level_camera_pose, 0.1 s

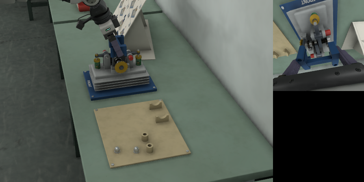R -79 691 1350, 35 93 9, -25 0 97, 94. Base. Camera 1695, 0 55 84, 100 1 0
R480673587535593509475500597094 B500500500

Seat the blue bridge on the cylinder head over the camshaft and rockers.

R480673587535593509475500597109
